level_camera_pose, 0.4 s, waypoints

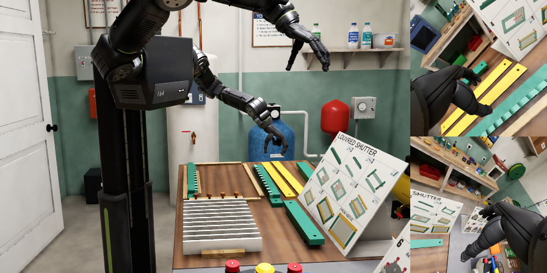R 271 28 966, 0 100 0, 86 0 -50, 81, tips 13 -10 103, 18 89 104, 3 90 105, -11 90 102, -24 88 86. L 282 387 1437, -12 99 0, -99 -12 7, 56, tips 13 -5 105, 20 -74 106, 5 -73 105, -8 -34 56, -18 -33 50. Base. Camera 539, 0 21 98, 100 2 0
R568507491500600500586500450081t500500500i500500500m500500500r500500500l500500500 L570597609488599500401488507056t500500500i500500500m500500500r500500500l500500500 B500500500

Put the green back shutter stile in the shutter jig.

R568507492 L562619612486599499401486497056i500500499m500499500r499500500l500500499
